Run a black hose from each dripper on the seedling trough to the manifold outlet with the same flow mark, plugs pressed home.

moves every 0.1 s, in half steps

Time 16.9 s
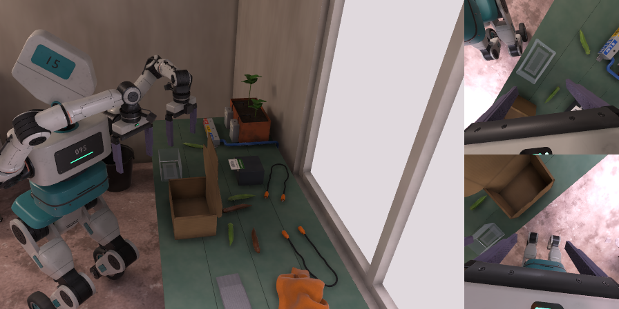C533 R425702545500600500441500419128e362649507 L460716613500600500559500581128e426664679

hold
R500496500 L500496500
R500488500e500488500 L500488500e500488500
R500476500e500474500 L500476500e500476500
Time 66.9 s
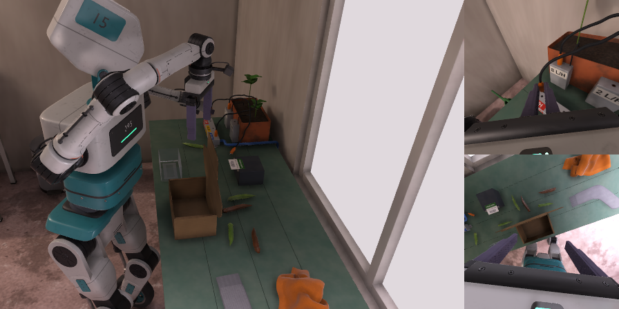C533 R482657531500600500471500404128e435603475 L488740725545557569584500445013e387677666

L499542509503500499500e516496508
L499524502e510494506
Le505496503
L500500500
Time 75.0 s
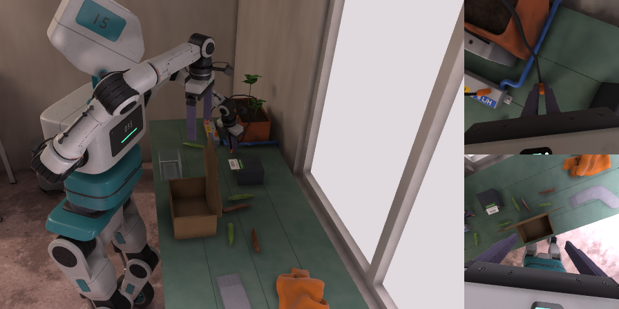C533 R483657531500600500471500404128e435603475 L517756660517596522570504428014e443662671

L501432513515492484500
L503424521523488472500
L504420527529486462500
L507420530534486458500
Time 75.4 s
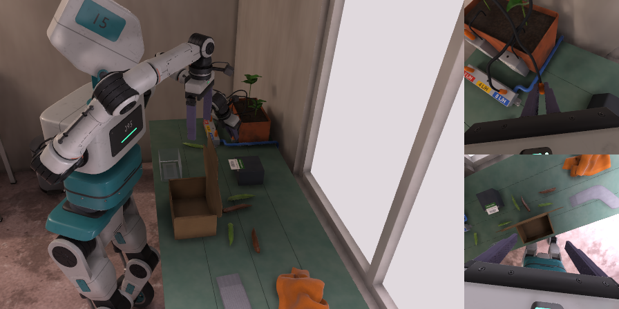C533 R482657531500600500471500404128e435603475 L518739665536584541576499435014e434658673

L506422532533490455500e462492507
L506424532531496451500
L507426530530500450500
L506428532528502452500
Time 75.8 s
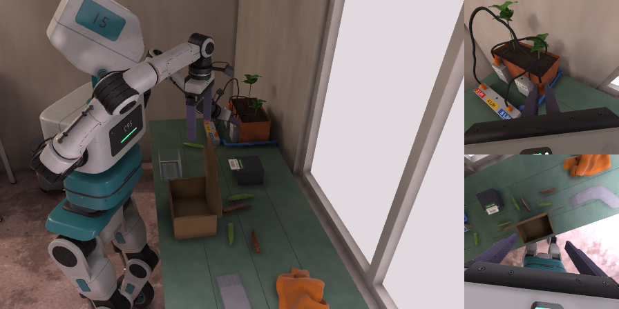C533 R482657531500600500471500404128e435603475 L519722671560554559575486436014e426655674

L506430532527508451500
L505432534527516451500
L502438537526526455500
L500446540525532461500e442478494
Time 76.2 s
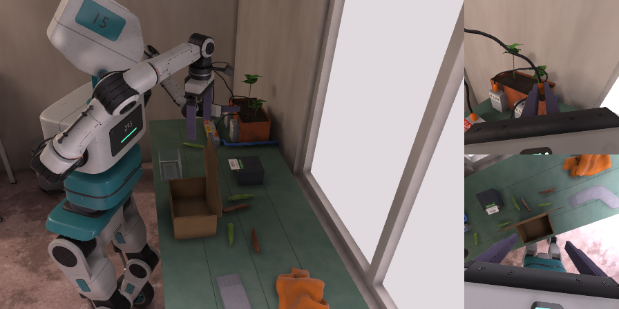C533 R482657531500600500471500404128e435603475 L520708680581518555558475422014e416650674

L498460544522540469500e442482491
L497476546521548478500
L495500544520552494500
L494524543518552509500
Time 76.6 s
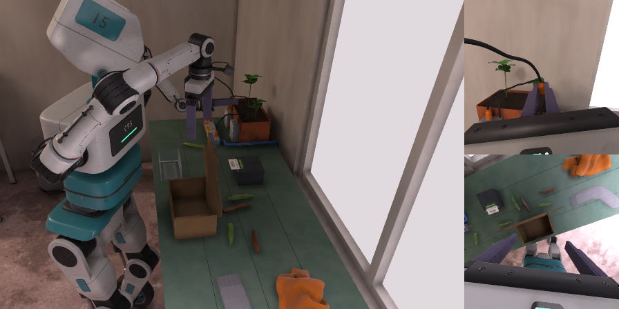C533 R482657531500600500471500404128e435603475 L519706690597502524524484404014e406647672

L492548542516544527500
L494564536515532540500
L498570522512518541500
L503568507511508535500
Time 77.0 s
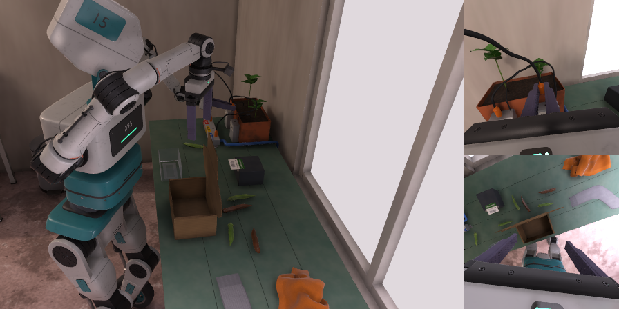C533 R482657531500600500471500404128e435603475 L517720697596527504505497400014e412642672

L510556492508504521500
L510542485504502509500
L508522488
hold
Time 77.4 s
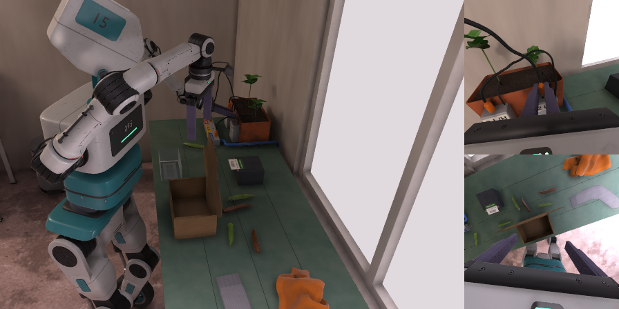C533 R482657531500600500471500404128e435603475 L519727695594534504504500400014e416643672

L498500499
hold
L500500500
hold
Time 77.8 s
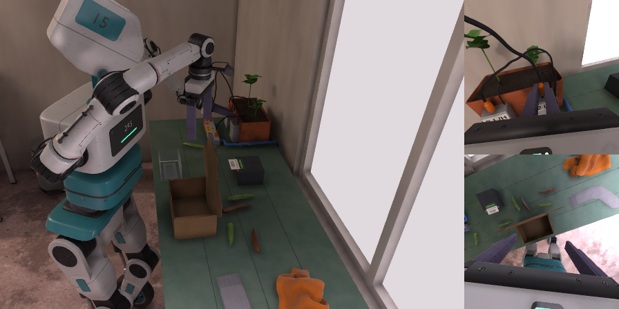C533 R482657531500600500471500404128e435603475 L519727695594534504504500400014e416643672

hold
L502508501500500504500
L502514504499500509500
L502516504500500507500
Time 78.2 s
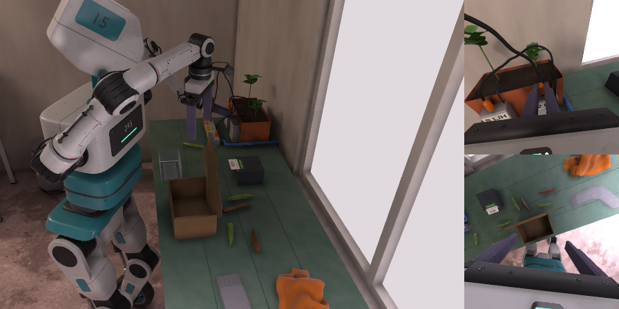C533 R482657531500600500471500404128e435603475 L519729695593538504504500400014e417643672

L502514501
L498516499501498503500
L498516499500500504500
L497520498498500506500
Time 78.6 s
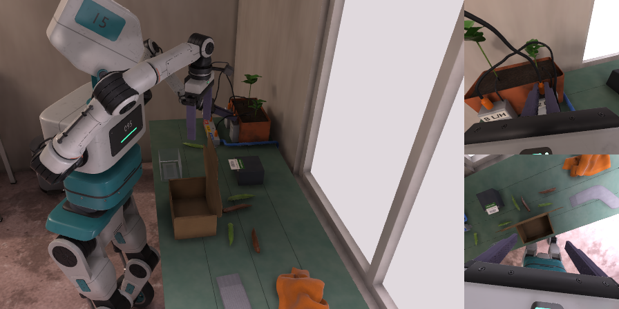C533 R482657531500600500471500404128e435603475 L519731695592539504504500400014e419644673

L495530497499500509500
L494536498
L492540497498500511500
L490536496
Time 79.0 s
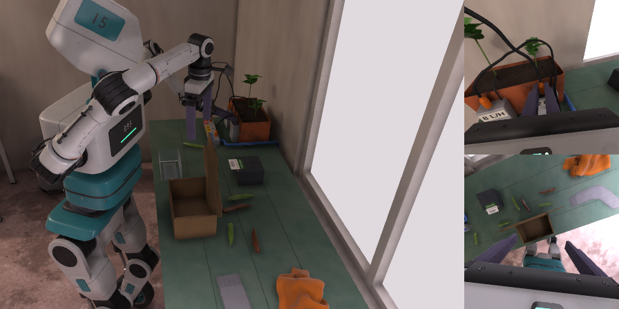C533 R482657531500600500471500404128e435603475 L520733695592539505505500400014e420645673

hold
hold
hold
L492522497498502506500
L494514498501502503500
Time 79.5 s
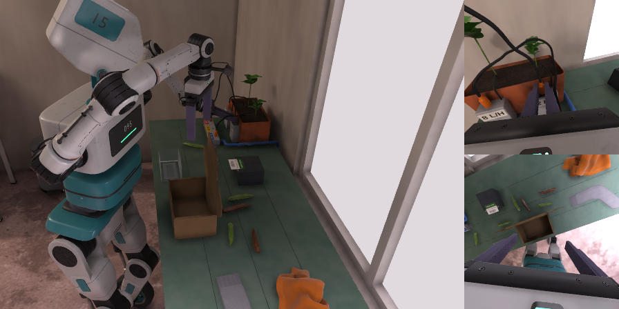C533 R482657531500600500471500404128e435603475 L520733695592539505505500400014e420646673

L496506500500502500500
L497500498501500498500
L497498498
hold
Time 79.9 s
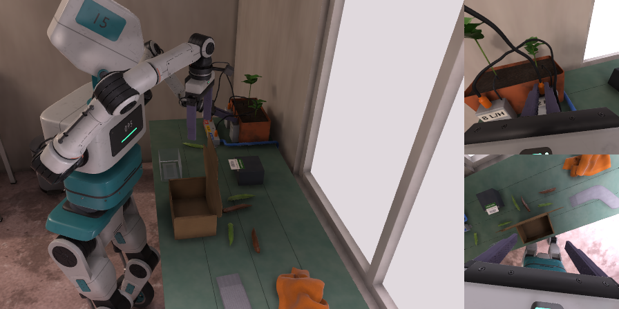C533 R483657532500600500471500404128e435603475 L520733695592538505505501400014e420646673

hold
L500498500
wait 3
L498498499500500500513
hold
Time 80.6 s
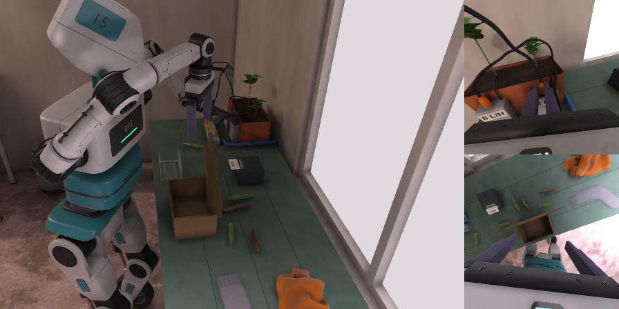C533 R483657532500600500471500404128e435603475 L520733695592538505505501400014e420645673

hold
hold
hold
L500502500
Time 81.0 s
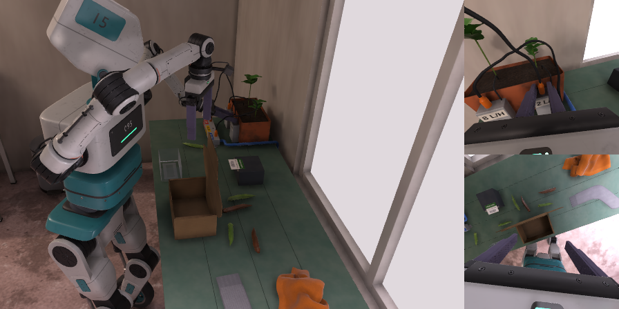C533 R482657531500600500471500404128e435603475 L520733695592538505505501400027e420645673

hold
hold
L481498500
L459494497
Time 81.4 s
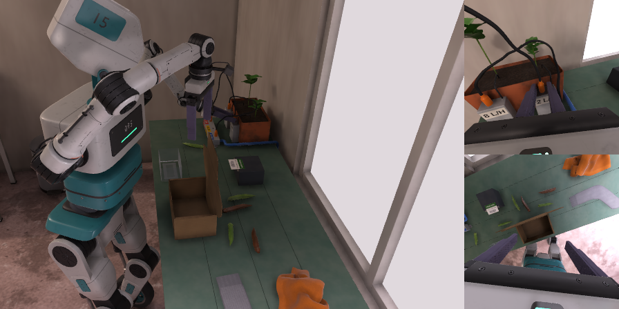C533 R483657531500600500471500404128e435603475 L517733695592538505505501400027e419645673

L436490497
L422488495
L411484495
L403480495e454464483
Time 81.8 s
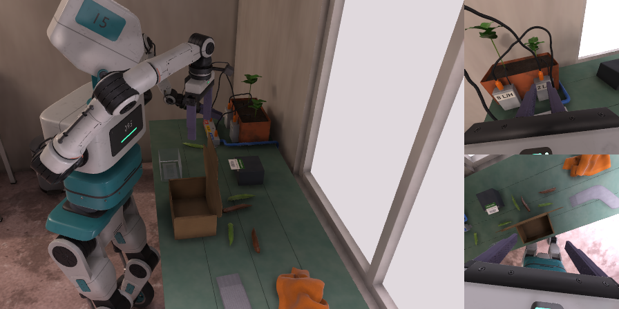C533 R482657531500600500471500404128e435603475 L499730694592538505505501400027e412638671

L402480494
L406478492
L418480495
L431484496
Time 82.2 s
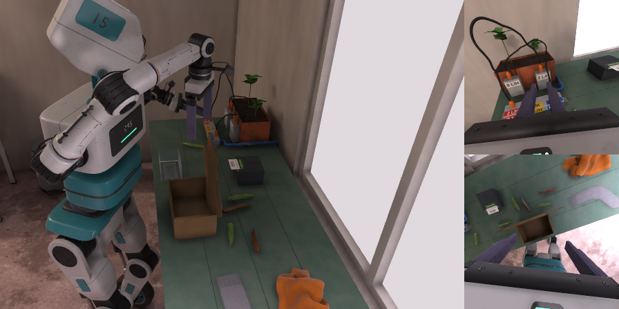C533 R482657531500600500471500404128e435603475 L479725693592538505505501400027e403630666

L447488497
L463492498
L481496500
hold
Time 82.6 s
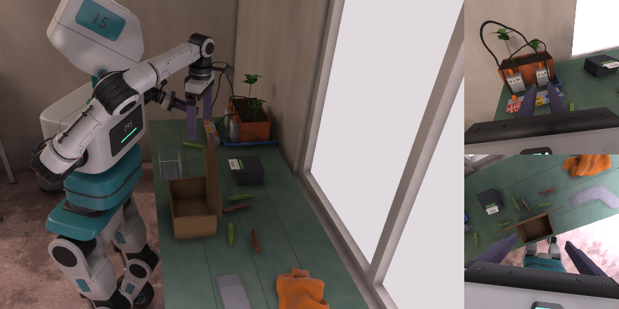C533 R482657531500600500471500404128e435603475 L472723693592538505505501400027e401628664

hold
hold
hold
hold
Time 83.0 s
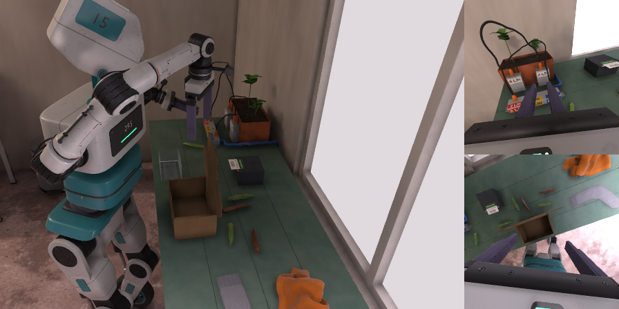C533 R482657531500600500471500404128e435603475 L472724693592538505505501400027e401628664

hold
hold
hold
hold
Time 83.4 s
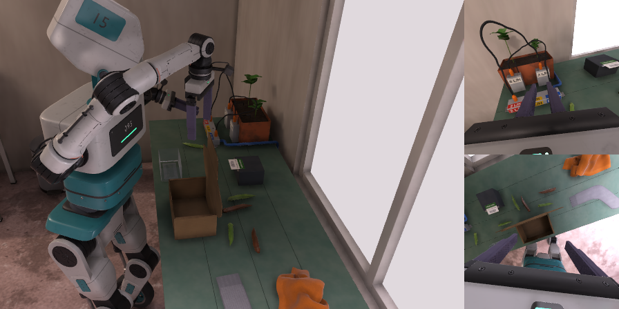C533 R482657531500600500471500404128e435603475 L472724693592538505505501400027e401628664

done
